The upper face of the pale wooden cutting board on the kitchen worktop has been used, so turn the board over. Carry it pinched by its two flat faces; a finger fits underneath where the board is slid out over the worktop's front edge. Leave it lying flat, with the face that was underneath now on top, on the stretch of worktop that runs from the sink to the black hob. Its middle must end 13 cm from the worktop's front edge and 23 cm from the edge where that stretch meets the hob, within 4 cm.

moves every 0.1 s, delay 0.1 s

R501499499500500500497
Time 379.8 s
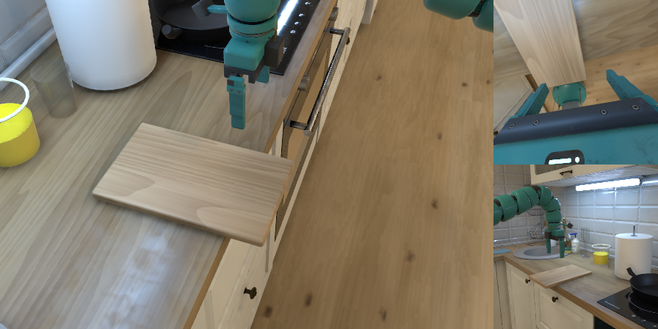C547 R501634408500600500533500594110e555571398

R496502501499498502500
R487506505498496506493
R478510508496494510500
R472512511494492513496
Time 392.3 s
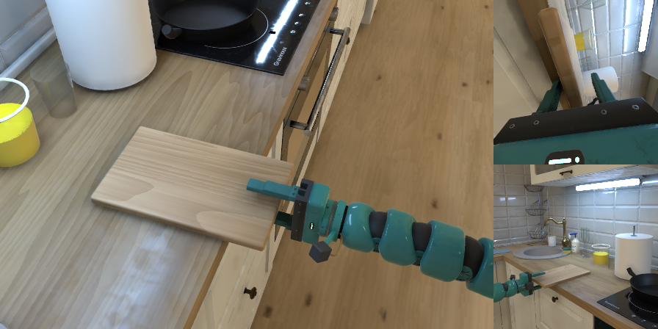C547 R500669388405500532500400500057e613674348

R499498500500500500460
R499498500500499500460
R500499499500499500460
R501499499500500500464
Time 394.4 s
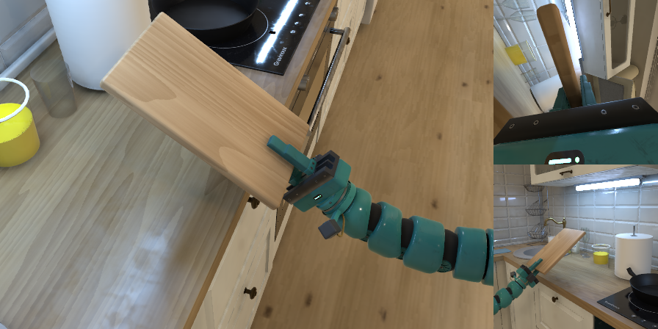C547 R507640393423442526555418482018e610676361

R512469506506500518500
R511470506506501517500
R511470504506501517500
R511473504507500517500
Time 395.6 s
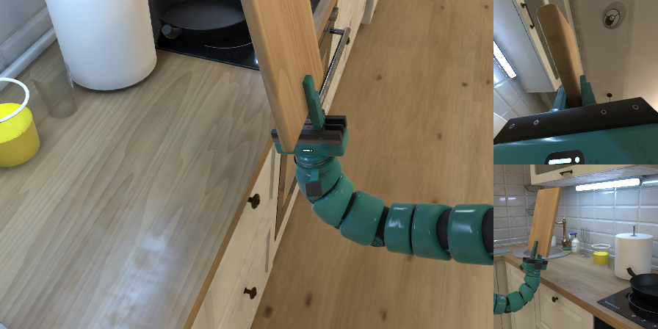C547 R518614398474404509591473469018e585670369

hold
hold
R500497499495479502500
R501497499490458504500
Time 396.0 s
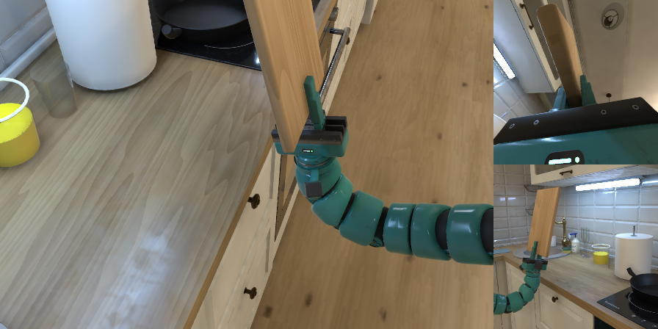C547 R518614398475403508591474469018e584670369

R500497499487449505500
R500498499487449505500
R501497498487449506500
R501497498488448505500
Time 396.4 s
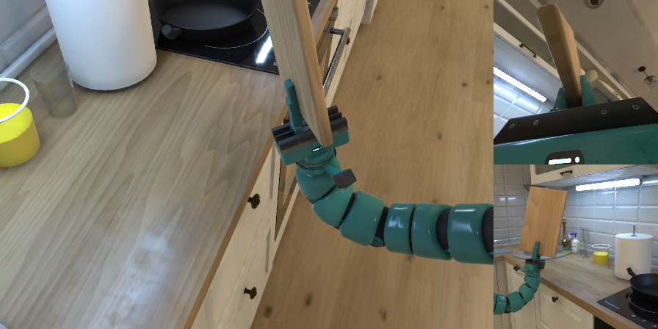C547 R518614398475404509591480537018e584670370

R501497499488448505500
R501497499487449505500
R500497499487449505500
R501498498488449506500
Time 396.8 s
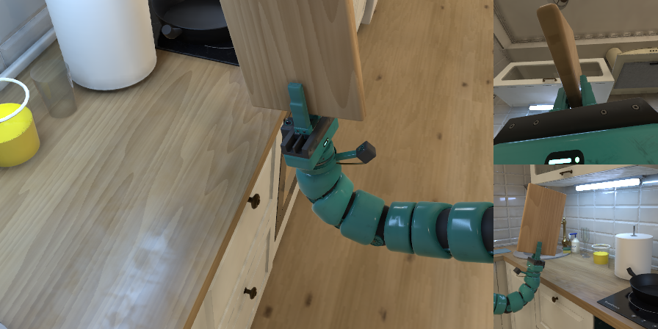C547 R518614398475404509540498592018e584669370

R501497498488449506500
R499497499487448504500
R501497499487448505500
R501498499487449506500
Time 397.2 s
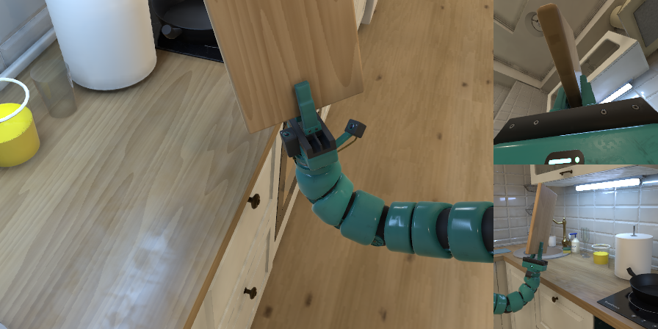C547 R518614398475404508466517592018e584669370

R500498498487449505500
R500498498488452504500
R500504500490470498500
R498511502493489491500
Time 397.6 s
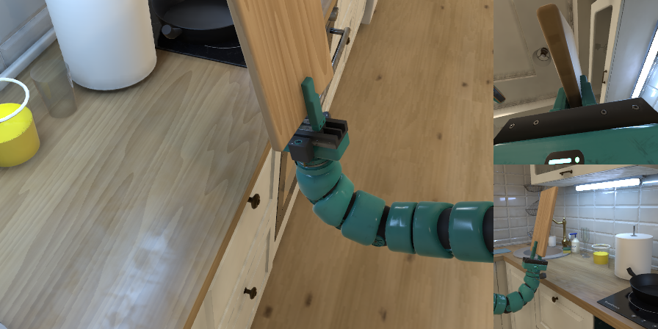C547 R518614398474404509413527541018e585669370

R498517503495498486500
R498521505495500485500
R497522508495501485500e528502504
R496524510495501485500
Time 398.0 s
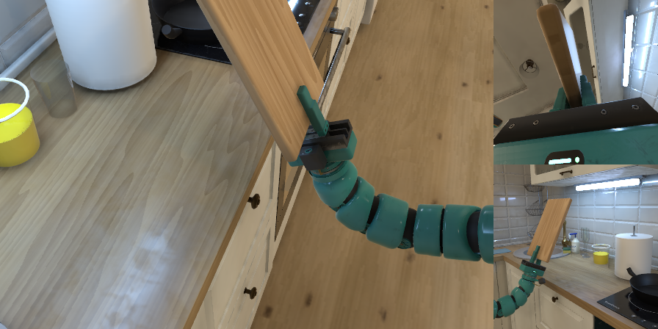C547 R516622400453413516418550527018e598672371

R495525511495501485500
R496526512495501484500
R497525512496501485500
R497526514496501485500
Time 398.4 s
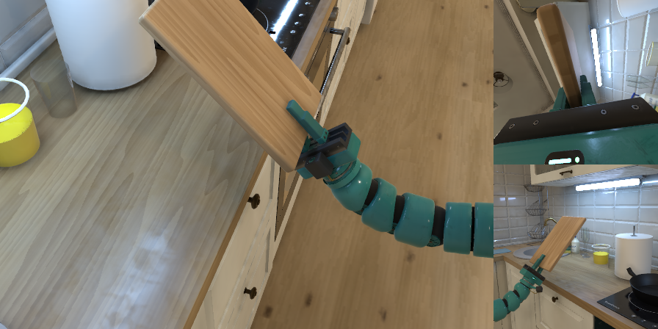C547 R513634405431432524435573521018e611672372

R497526514495501485500
R497526514495501485500
R497524513495501486500
R497524512495501486500
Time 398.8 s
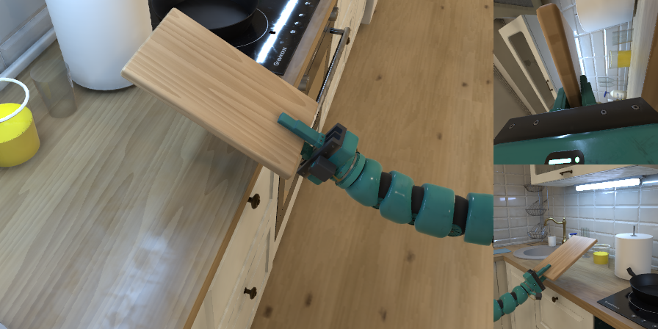C547 R511647410415456529459590514018e619670375

R498525511495501486500
R499524509496500486500
R499522507496500487500
R500519506497501488500
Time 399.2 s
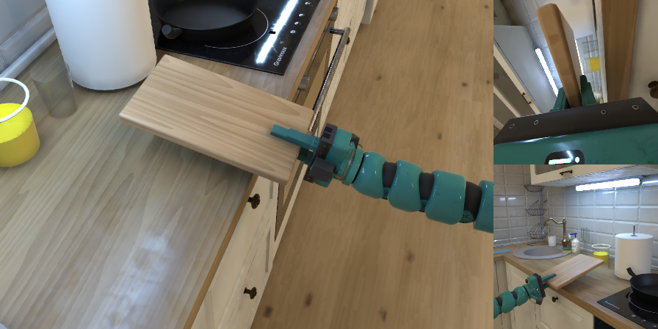C547 R510660415406484531485599505018e623667377

R500514504498501493500
R500511501500501498520
R501507500
hold
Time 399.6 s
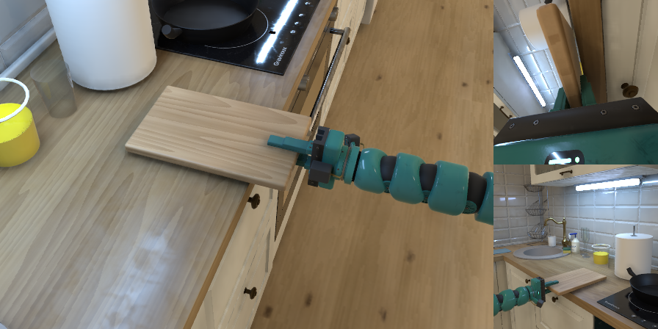C547 R509668417405501533501600500018e623666378

hold
R500498498
hold
hold
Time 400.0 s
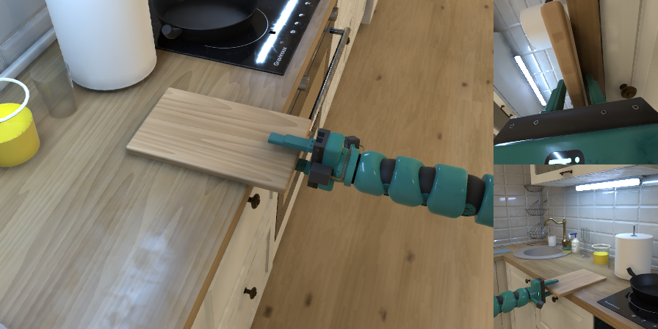C547 R509668417405499533499600501038e623667378

hold
hold
R509500497500500499500
R517500494
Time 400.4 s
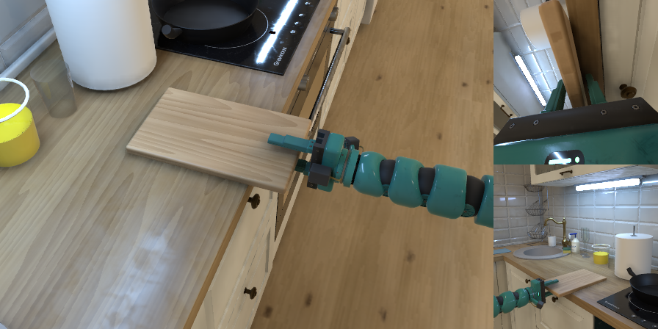C547 R510669417405499533499600501038e624667377

R525500490
R529499488
R529499489
R526498489
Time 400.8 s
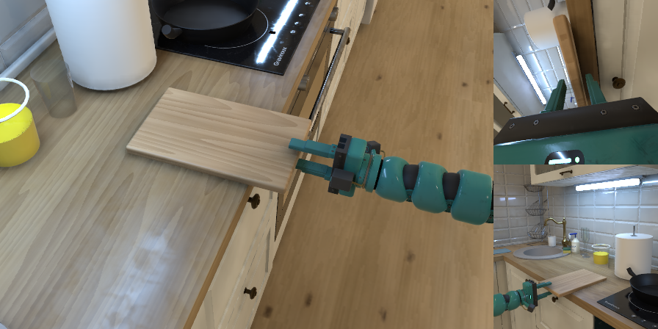C547 R520669414406500533500600500038e632667374

R518492492500499500500
R509487496
R501486499
R496487500
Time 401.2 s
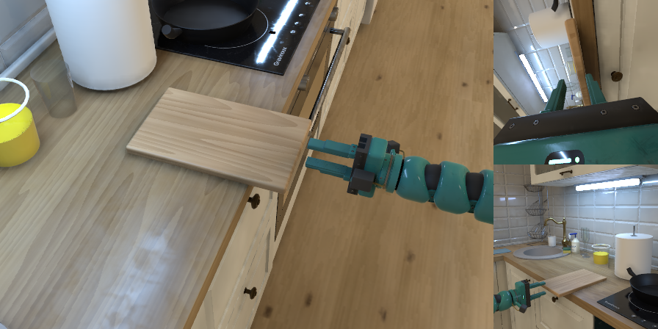C547 R527666411405500533500600500038e640665372

R489491502
R484496504
R481498506
R481499506
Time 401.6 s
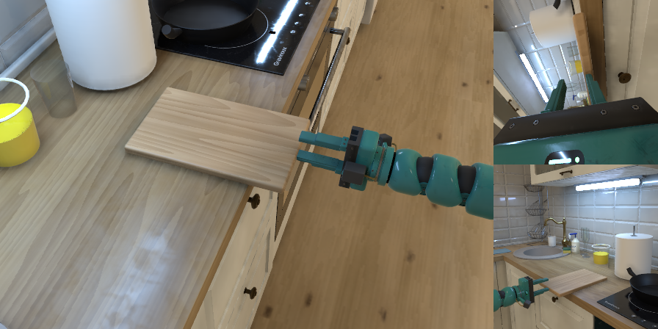C547 R522663413405500532500600500038e636665374

R482499505
R485500504
R488500503
R491499503
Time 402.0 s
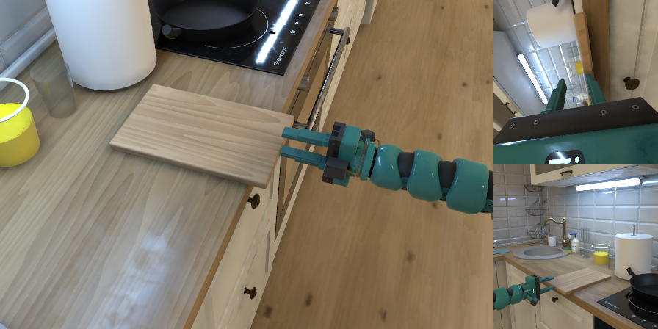C547 R515663415405500532500600500037e629665376

R495499501
hold
hold
R507499496500500500522
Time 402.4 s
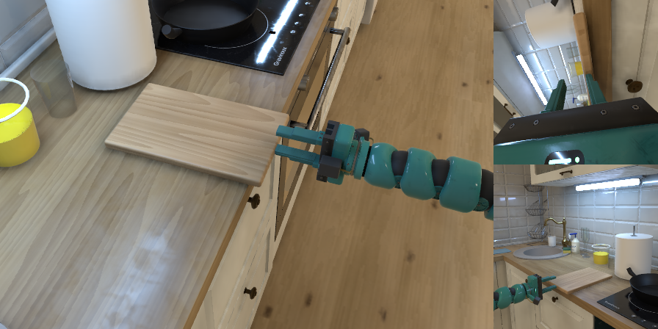C547 R513663416405500532500600500038e626665377

R515498493500500500540
R523496491500500500540
R527494490500500500540
R526493490500500500539
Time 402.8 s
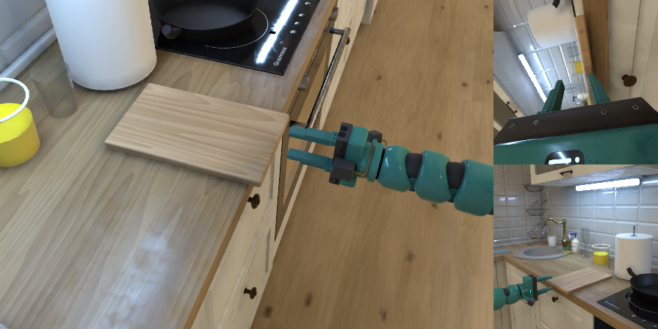C547 R520662414405501533501600500056e632665374

R521492491
R512495495
R504497498
hold
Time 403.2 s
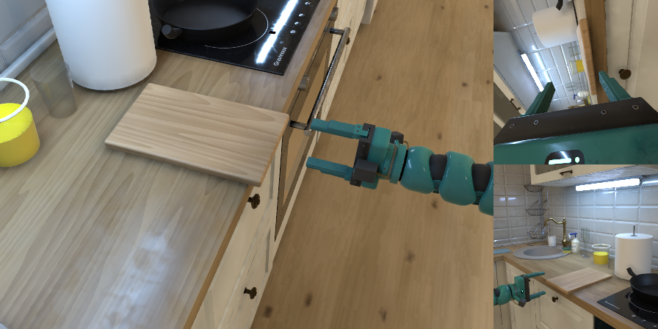C547 R527660411406501533501600500085e640664371

hold
hold
hold
hold
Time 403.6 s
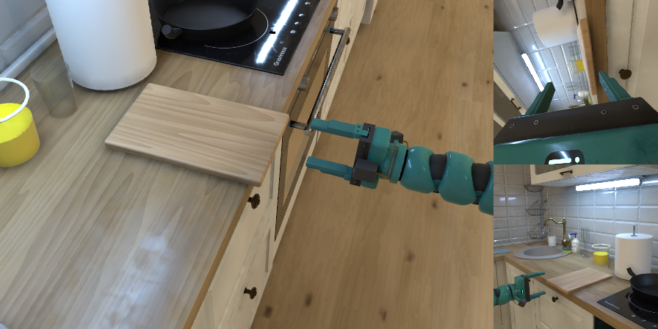C547 R527660411405500533501600500085e640664372

hold
hold
hold
hold
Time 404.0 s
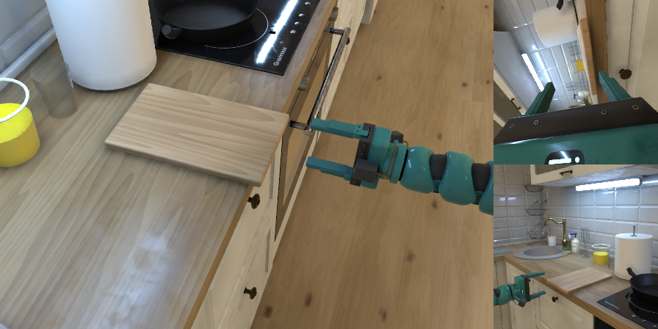C547 R527660411405500533500600500085e640664372

done
